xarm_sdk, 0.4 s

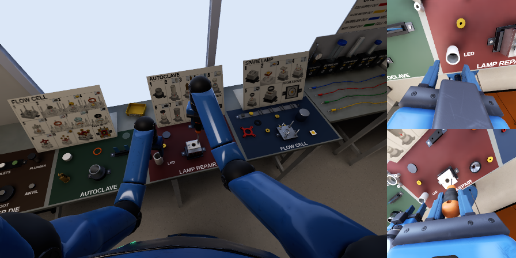R 586 9 245, -1 0 -100, -13 -99 0, 32. L 507 211 112, 0 0 -100, -5 -100 0, 56. Base. Camera 103 4 910, 57 3 -82, 6 -100 0
right.set_servo_cartesian([586.2, 8.5, 245.1, 180.0, 0.3, -7.3])
right.set_gripper_position(288)
left.set_servo_cartesian([507.1, 211.0, 112.1, -180.0, -0.1, -3.1])
left.set_gripper_position(507)
base.move(0.0, 0.0, 0.0)

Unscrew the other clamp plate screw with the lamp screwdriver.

right.set_servo_cartesian([587.6, 9.3, 245.9, 179.9, 0.1, -61.7])
right.set_gripper_position(2)
left.set_servo_cartesian([506.6, 211.2, 112.2, -180.0, -0.1, -3.1])
base.move(0.0, 0.1, 0.0)
